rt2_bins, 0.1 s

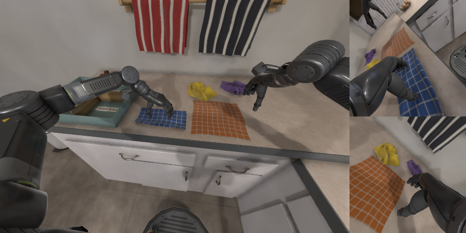R 531 -246 138, 5 0 -100, 100 7 5, 85, tips 15 -3 125, 22 96 126, 4 97 126, -13 97 122, -27 97 106. L 502 146 26, 1 -4 -100, -2 100 -4, 85, tips 15 3 124, 21 -97 125, 4 -97 125, -12 -98 122, -28 -98 106. Base. Head 8 42. Camera 93 11 428, 71 10 -70, 14 -99 -1

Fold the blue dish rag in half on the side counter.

0 128 128 128 128 128 128 30 128 128 128 128 128 128 128 128 128 128 128 128 128 128 128 128 128 126 128 128 128 29 128 128 128 128 128 128 128 128 128 128 128 128 128 128 128 128 128 128 128 128
